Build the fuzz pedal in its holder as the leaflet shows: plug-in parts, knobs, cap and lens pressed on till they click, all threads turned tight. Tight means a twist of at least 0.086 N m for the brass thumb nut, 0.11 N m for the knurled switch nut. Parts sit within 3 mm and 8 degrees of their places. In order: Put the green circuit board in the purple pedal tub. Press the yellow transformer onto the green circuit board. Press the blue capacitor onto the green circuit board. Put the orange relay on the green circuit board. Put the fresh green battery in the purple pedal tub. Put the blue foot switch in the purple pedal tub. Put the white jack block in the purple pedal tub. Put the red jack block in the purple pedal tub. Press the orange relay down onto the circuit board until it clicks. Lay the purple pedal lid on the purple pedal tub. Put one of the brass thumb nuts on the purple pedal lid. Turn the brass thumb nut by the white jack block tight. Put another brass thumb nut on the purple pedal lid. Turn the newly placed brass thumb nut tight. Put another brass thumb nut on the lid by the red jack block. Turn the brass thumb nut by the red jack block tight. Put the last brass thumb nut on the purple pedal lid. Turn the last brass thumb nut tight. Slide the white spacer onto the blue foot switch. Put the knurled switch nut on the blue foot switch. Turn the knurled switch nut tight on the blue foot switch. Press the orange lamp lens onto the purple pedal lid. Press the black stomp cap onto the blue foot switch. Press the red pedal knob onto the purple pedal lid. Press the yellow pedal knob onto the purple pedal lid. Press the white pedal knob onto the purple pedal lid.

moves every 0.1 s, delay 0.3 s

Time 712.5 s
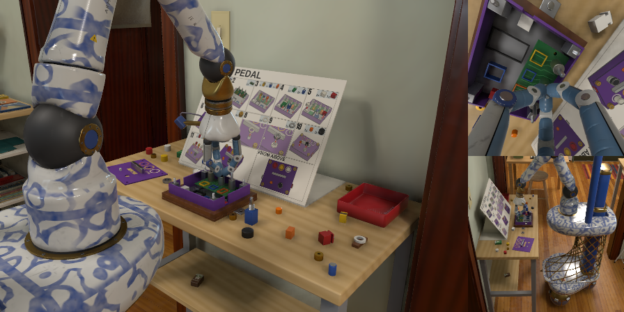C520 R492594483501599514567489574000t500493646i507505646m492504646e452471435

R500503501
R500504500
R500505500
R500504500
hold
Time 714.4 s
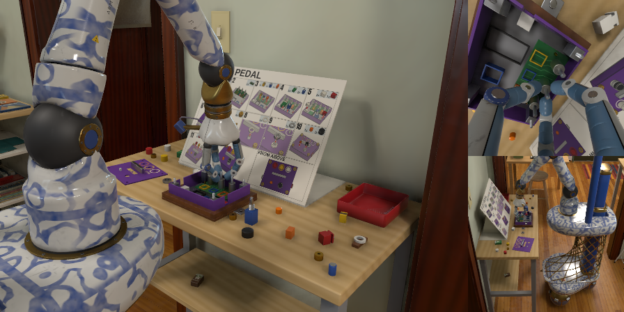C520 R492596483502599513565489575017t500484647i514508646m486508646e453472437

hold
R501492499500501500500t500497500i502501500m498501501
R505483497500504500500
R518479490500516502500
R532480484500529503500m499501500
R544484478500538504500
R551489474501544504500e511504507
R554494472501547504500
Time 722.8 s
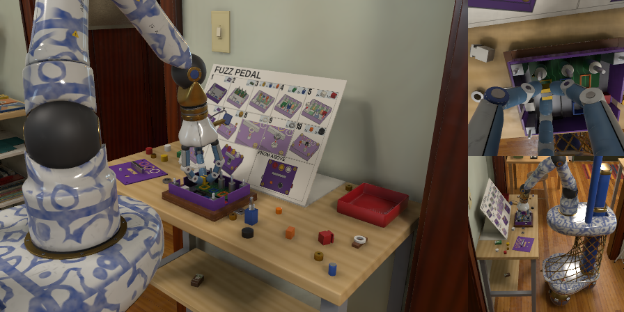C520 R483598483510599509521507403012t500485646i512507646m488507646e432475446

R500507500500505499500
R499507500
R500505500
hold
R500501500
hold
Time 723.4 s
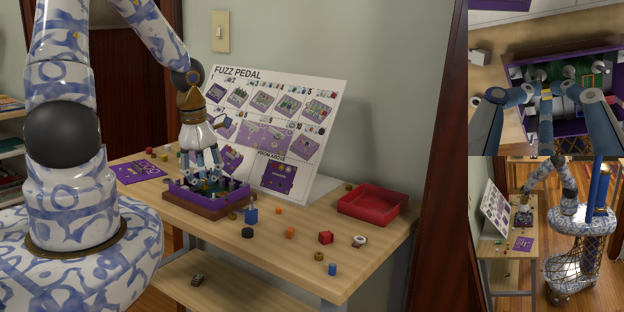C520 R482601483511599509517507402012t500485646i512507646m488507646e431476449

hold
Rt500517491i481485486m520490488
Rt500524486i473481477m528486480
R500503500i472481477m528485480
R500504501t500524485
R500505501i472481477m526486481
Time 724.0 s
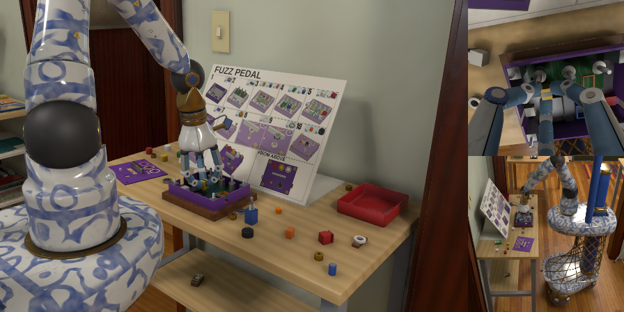C520 R483601483511599509517507402011t500486646i512506646m489506645e432476449

R501507501
R501508501
R501509501t500523486i470484477m526485480
R501511501
R502512501
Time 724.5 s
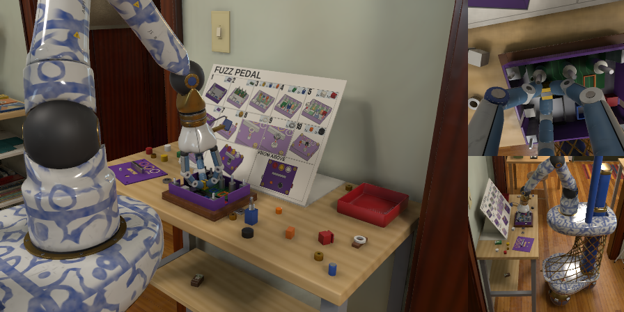C520 R482602483511599509517507402010t500486645i513506646m491506644e432477449

R502512502
R502511502
R502508502
R501505501
R501503501
R501501501
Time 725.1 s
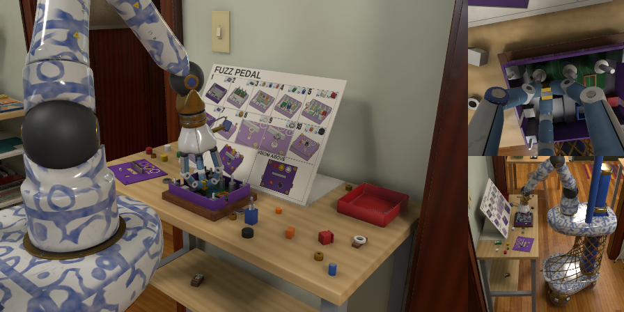C520 R482602483511599509517507402009t500486645i513506645m491505643e432477450

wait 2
Rt500517490i476487484m520488486
Rt500506497i491495496m507496496
Rt500499500i500500501m499500500
Rt500499500i501501500m499501500
Rt500499499m499501500
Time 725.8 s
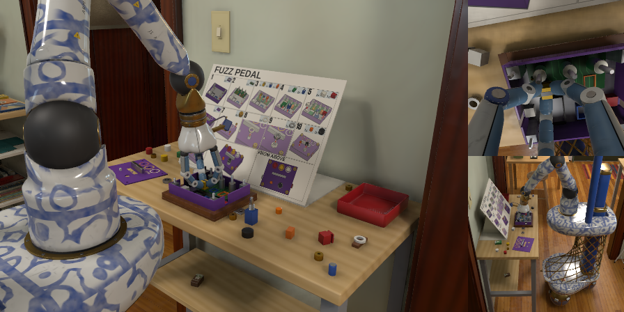C520 R482602483511599509517507402011t500486646i514507646m490506644e432477449

Rt500499500i501500499m499501501
Rt500499500m498501501
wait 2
R501500501t500498500i502500500m496502502
Ri501500500
R501500500m496502502
Rm496502502
Rt500501500
Rt500499500i501501500
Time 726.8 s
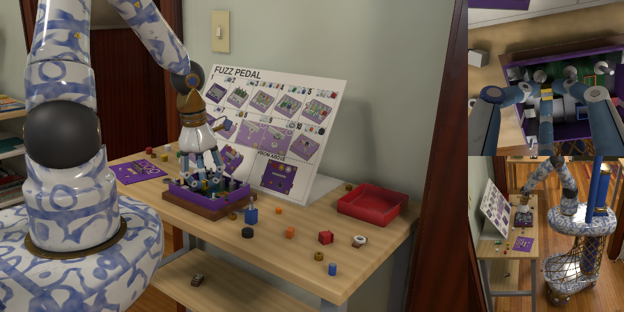C520 R483602483511599509517507402017t500482645i516508646m488507643e432477449

Rt500498501i501502501m498501501
Ri502502501
R500498500m498501501
R500491500t500498501
R501483498
R508476489
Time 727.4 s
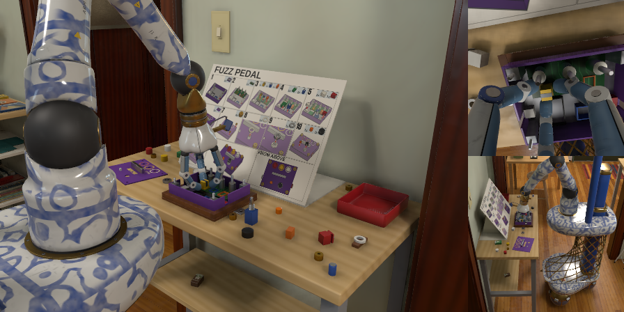C520 R483601483511599509517507402024t500480646i518510647m483510646e432477449

R517473477499499500500
R526478464499498501500
R533485455499497502500m499501500
R537491450499497502500
R537494449498497501500
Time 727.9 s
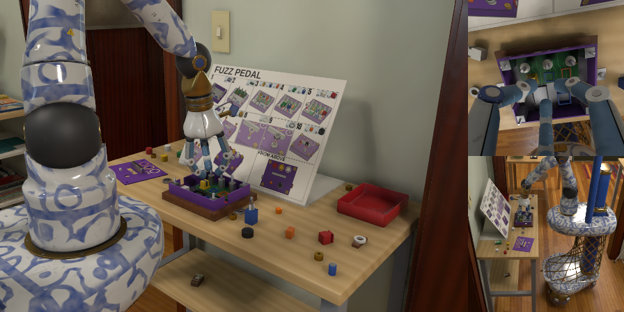C520 R488590477511599509518507402025t500479647i518510647m483510646e432472440

R537497448498497501500
R538499449499497501500
R538500449499497501500
R537501448498497501500
R537503449498497501500
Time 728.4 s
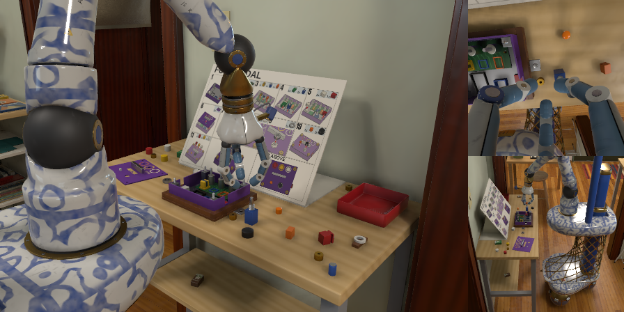C520 R508586450507599509524507403026t500479647i518510647m482511646e444468430

R537505449499497501500
R537507449499497501500
R536510450499498501500
R532513457499498501500
R526514465499498500500
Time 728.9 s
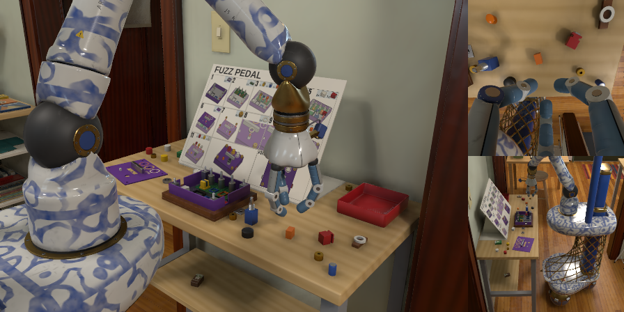C520 R528588422503600508529507405026t500479647i518510647m482511646e462473432

R516515477e525515498
R509514488
R504509495
hold
hold
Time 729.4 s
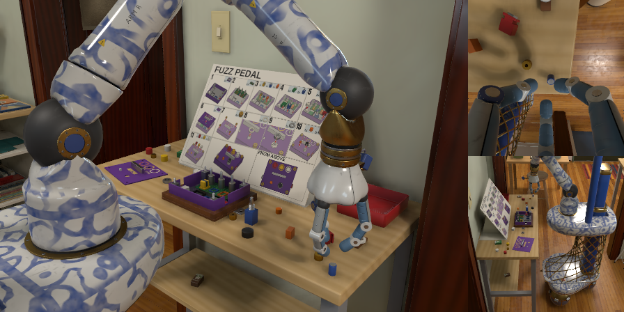C520 R542596404501600508532507406026t500479647i518510647m482511646e483483430

hold
hold
R500506500
R500512500
R500514500
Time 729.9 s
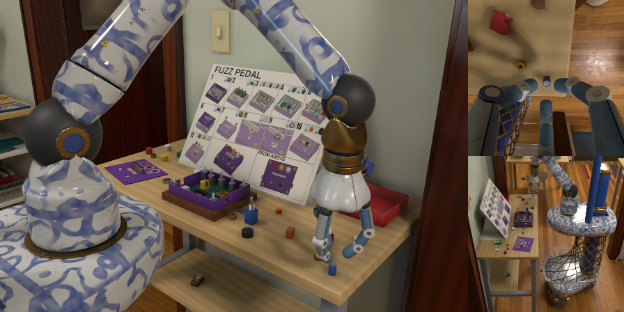C520 R542597403502600507532506405026t500479647i518510647m482511646e485484430

R500512500
R499509500500499500500
R499507500
R500504500
hold
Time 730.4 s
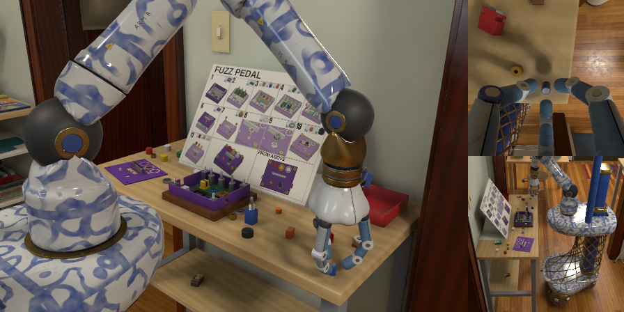C520 R542603403501600507532506406026t500479647i518510647m482511646e488487430

hold
Rt500503500i497499500m502499500
Rt500505500i495498500m504498500
Rt500505500m504498500
Rt500505500i495497500m504497500
Rt500505500i496497500m504497500
Rt500505500i495497500m504497500
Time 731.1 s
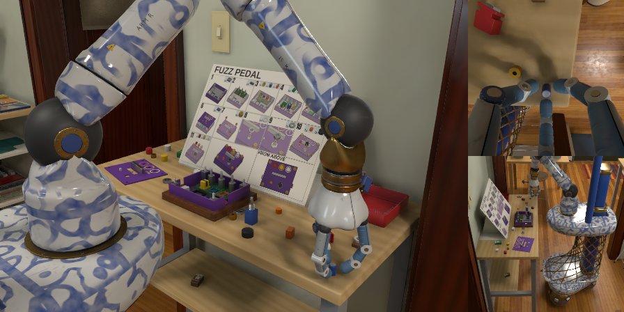C520 R542605403501600507533506406022t500482647i516509647m483510647e489488430

Rt500506500i495497500m504498500
Rt500502499i498499499m502499499
Rt500505496i493496495m507496496
Rt500509495i488492492m512493493
Rt500511494i486491491m514492492
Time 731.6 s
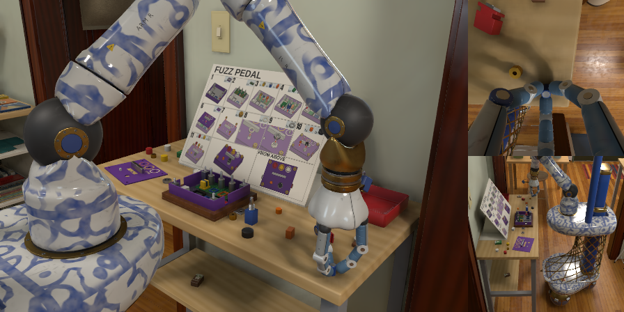C520 R542604403501600507533506406010t500488648i511507648m488507647e489487430

hold
Rm513493492
Rt500509496i488493493m511494494
Rt500507496i490494494m509495495
R500498500
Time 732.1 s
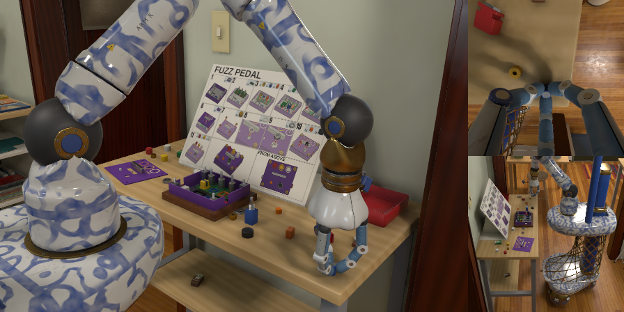C520 R542605403501600507533506406008t500489646i510506647m489506646e489488430

R497491499
R493482500500501500500
R481475509499503500500
R469472521499504501500
R461476535500505501500t500509496i488493493m511494494
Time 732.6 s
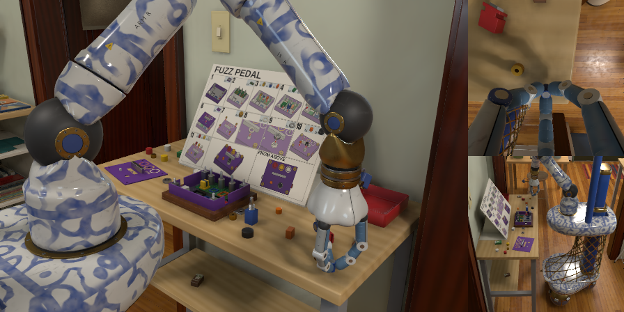C520 R541601403502600507532506406008t500488646i510506646m489506646e486485430

R458482545500506501500t500510495i487492492m512493493
R458487550499507501500t500511495i486492492m513493492
R459491553499507502500
R460495555500507502500e460491501
R461498556500507501500e464494502
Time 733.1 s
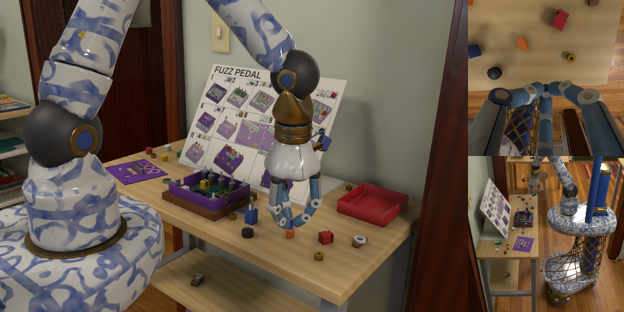C520 R521589422503600506523505403008t500489646i510506646m489506646e460472431

R462500556500507501500
R464502557500507501500
R466505558500507501500
R469508558500506501500
R476512553500505501500
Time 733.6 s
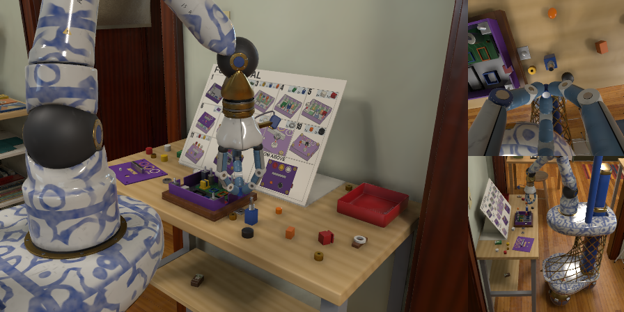C520 R500588452502600504509504401008t500489646i510506647m489506646e441469434

R483516546501504501500
R493518531501503501500
R500516517
R502510507
hold
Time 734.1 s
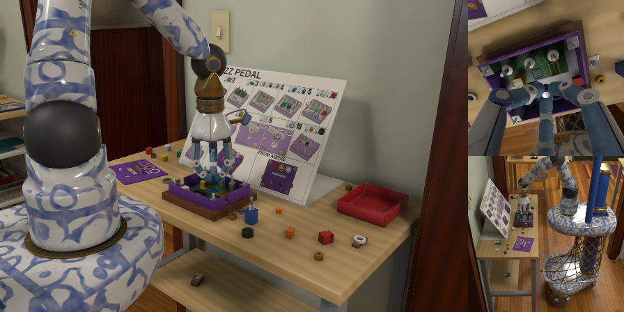C520 R488595477502600502500502400008t500489646i510506647m489506646e433477449

Rt500508496i488493493m510494494
Rt500507497i490494494m508495495
hold
R500503500500500499500
R500507500m509495495
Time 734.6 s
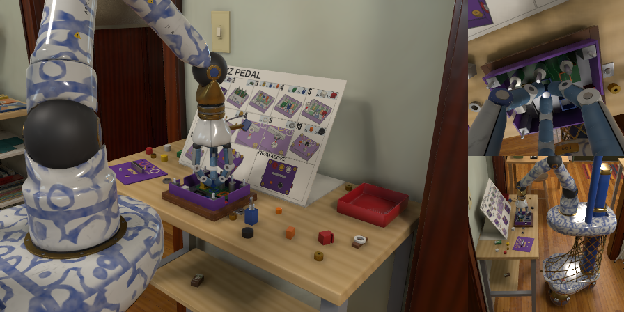C520 R489598478501600503500503400008t500489646i510506647m489506646e435478452

R500507500
R501505500
R500502500
hold
Rt500509496i489493494m511494494
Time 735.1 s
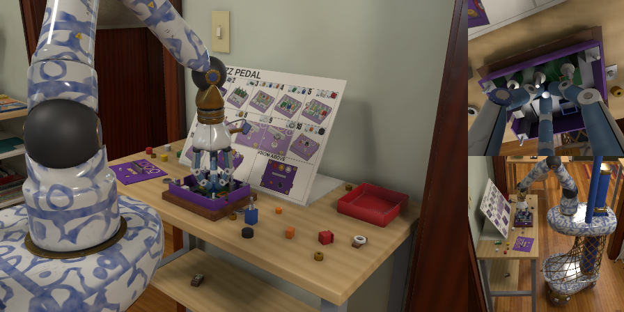C520 R489600479502600503500503400008t500488647i510506646m489506646e435479453

Rt500510495i487492492m512493493
Rt500513494i484490490m516491491
Rt500518490i478487484m522488485
R500501500t500518489i477486483m522487484
R500503500
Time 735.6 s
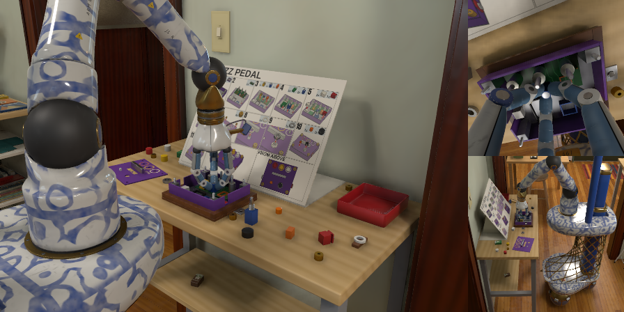C520 R489600479502600503500503400008t500489646i510506646m489506646e435479453

R500504500
R500505500
R500507500
R500508500
R500509500
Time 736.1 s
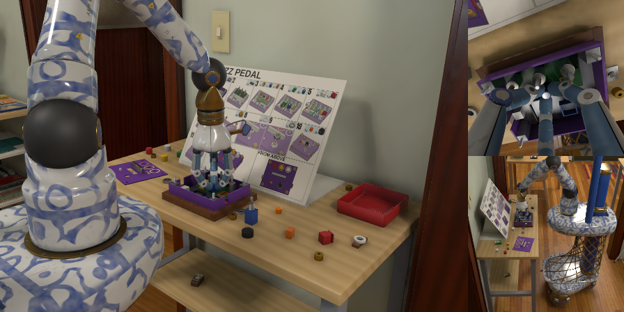C520 R489601479502600504500504400006t500490646i510506646m490506645e435479454

hold
R500508500
R500506500
R500503500
R500502500
R500501500
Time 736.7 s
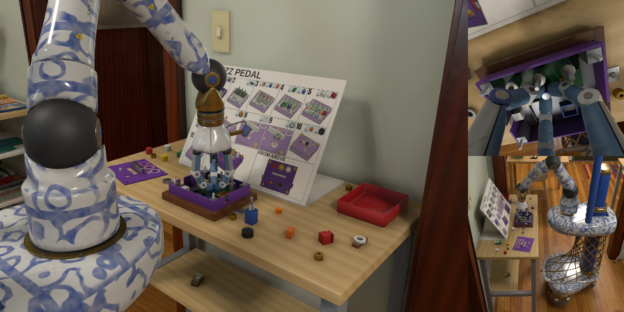C520 R489601479502600504500504400006t500489645i510505645m490506645e436480454

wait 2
Rt500514493i482490489m517490490
Rt500505498i494496497m506497497
Rt500499500i501500500m499500500
Ri501500500m499500500
Rt500498500i501501500m499501500
Rt500498500i501501500m499501500
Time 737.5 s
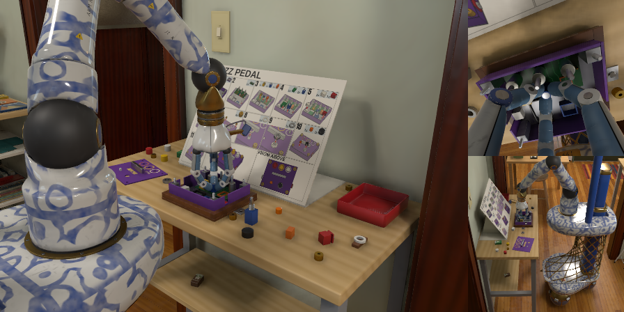C520 R489601479502600503500503400009t500488646i511506646m488506646e435479454

Ri501501499m499501499
Rt500498499
hold
Rt500498500m501500500
Rm501499500
hold
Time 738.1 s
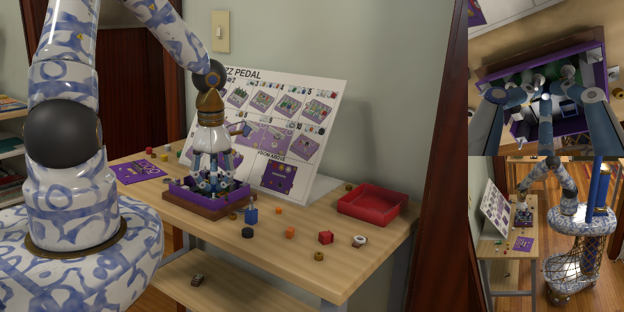C520 R489601478502600504500504400013t500486645i512507645m486507645e436479454

hold
Rt500497501i502501501m499501501
R500499500t500496501m499501500
hold
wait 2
R499491501
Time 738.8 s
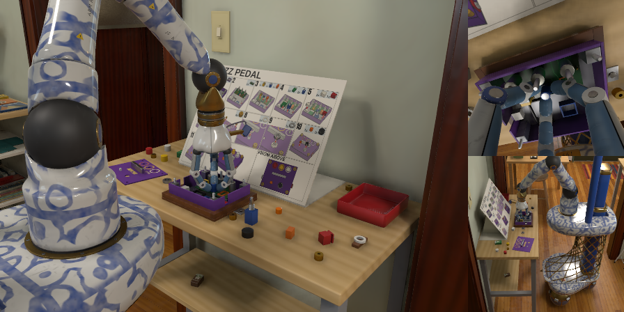C520 R489601478502600504500504400016t500483646i514508646m486508645e436479454

R501481499
R509474488501497499500i501500500m499500501
R519472476502493498500i502501500m498501501
R530477464503490498500
R537486455503488497500
R541494451503486496500m499501501
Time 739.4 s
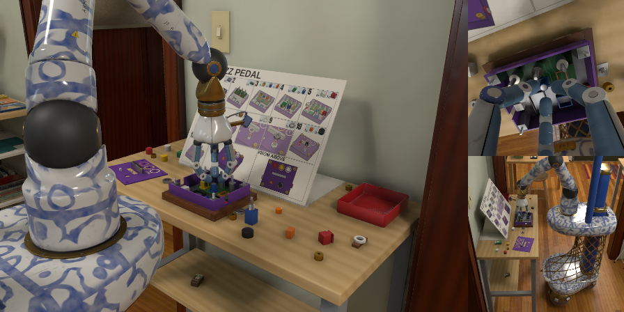C520 R491592475503600505503505400019t500482646i515508646m485508645e436473444

R541498451504486495500
R541504451504486495500
R540509451503487495500
R535514457502488495500
R528518466502490496500e534511503
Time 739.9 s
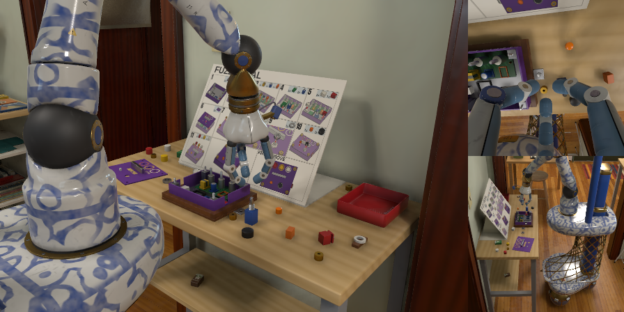C520 R512587451507599514528512405021t500482646i516509646m484509647e451470431

R518519478501494497500
R509517489500497498500
R503509496
hold
hold
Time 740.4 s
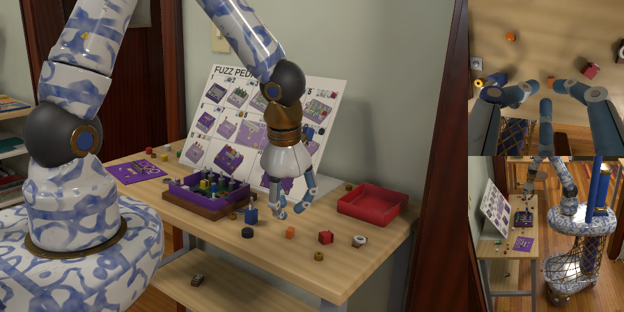C520 R527595434510598520544513411021t500482646i516509646m484509647e466474432

hold
R500500500
R500504500t500496501i503502501m497502500
R500510500500499500500
R500513500i502501500
R500513499500499500500t500499500
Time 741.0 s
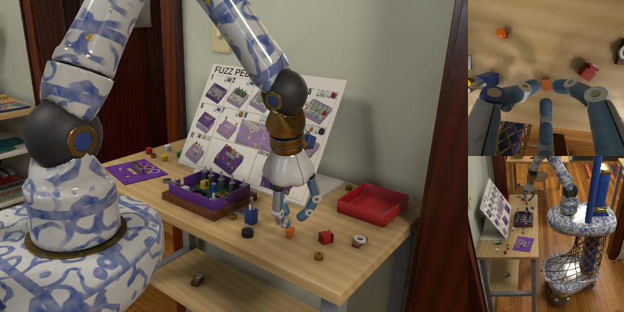C520 R528598433511598519545513412022t500481646i516509646m484509647e468475433

R499511500
R499508500
R500505500
hold
hold
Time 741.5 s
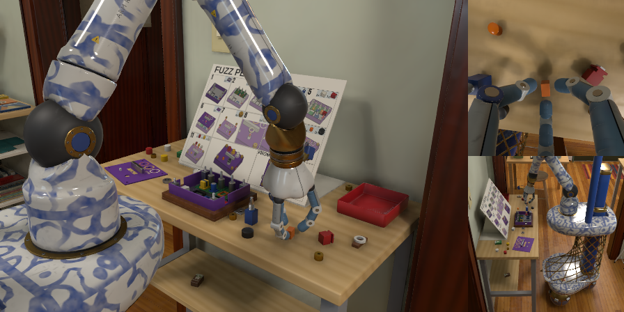C520 R528604433510598519546513412028t500478647i518511646m481511647e473478434

hold
Rt500505500i496498500m505497500
hold
Rt500506500i496498500m505497500
Rt500506500i496498500m505497500
Rt500505500i496498500m505497500
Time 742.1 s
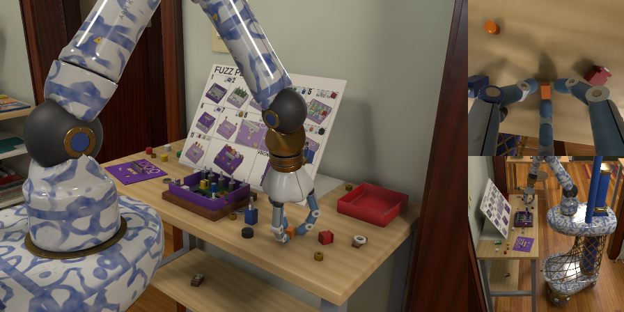C520 R528605433510598520546513412021t500482647i516509647m484509647e474479434

Rt500506500i496497500m505497500
Rt500503498i497498498m503498498
Rt500505497i493496496m507496496
Rt500508495i489493493m511494493
Rt500509495m511494493
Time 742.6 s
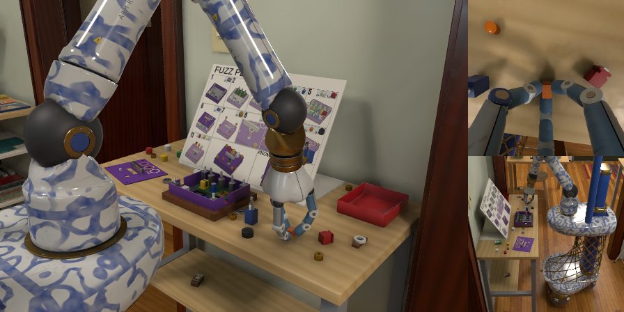C520 R528605433510598520546513412012t500487648i513508647m488507648e474478434

Rt500508496
hold
hold
R499491500
R498481502
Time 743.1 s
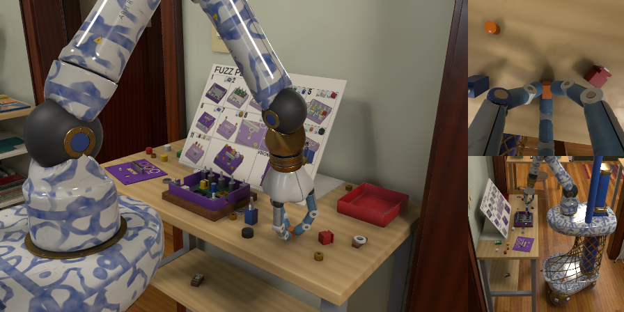C520 R528605433510598520546513412010t500488646i512507646m489506646e474479434

R493470508500501500500
R486462517500503500500
R476464529500504501500
R468471539500505501500
R462482546499506501500
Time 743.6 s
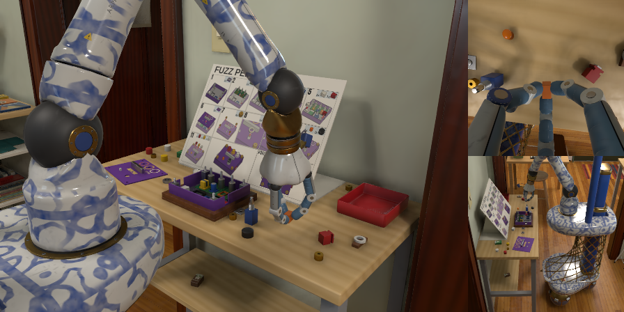C520 R525593437511597519544513411010t500488646i512507646m489506646e462472430

R460492548499506501500
R460503548500506501500
R462512546500506502500
R468521537500505502500
R477526528500504501500
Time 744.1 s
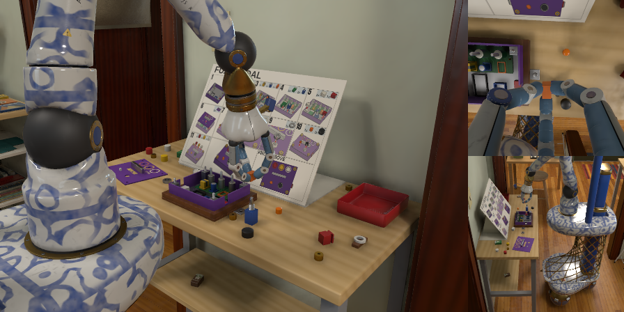C520 R505585460513598517535512407010t500488646i512507646m489506646e444467424

R487525516
R494521506501501500500
R498512501
hold
hold
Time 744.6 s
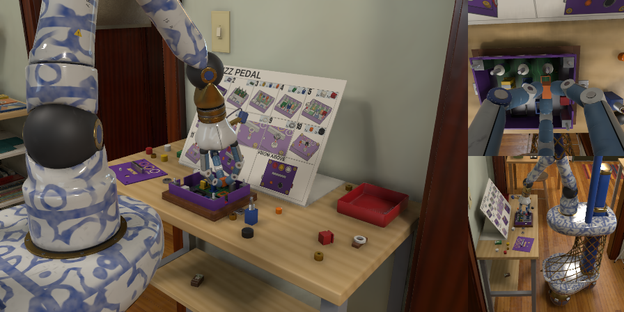C520 R494596473512598515529511405010t500488646i512507646m489506646e441470437

hold
R501503500
R501506500
R501507500
R500505500
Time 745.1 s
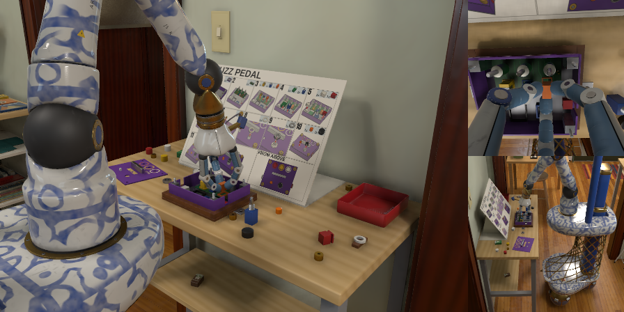C520 R493598473512598516529512405010t500488646i512507646m489506646e443471438

hold
Ri490493494m509495495
hold
hold
Rt500504498i495496497m505497498
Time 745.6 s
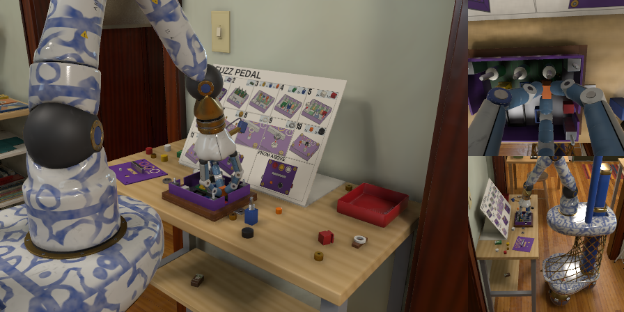C520 R493601473512598516529512405010t500488646i512507646m489506646e445472440

Rt500501500i500500501m501500500
Rt500499500i501500500m499500500
Rt500499500i501501500m499501500
Rt500498499i502501499m498501499
Rt500497500m498501500
Rt500498500i502501500m498501500
Rt500498500m498501500
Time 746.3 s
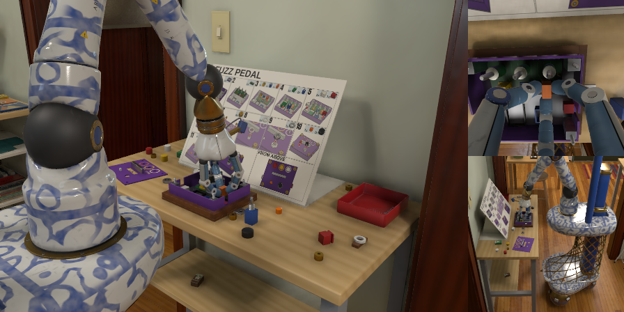C520 R493601473512598516529512405014t500485647i514508646m488507646e445472440

Rm498501500
hold
Rt500499500
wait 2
R500493500
R500486499500502500500e488496494
R499486498499512504500
R499490497497523508500
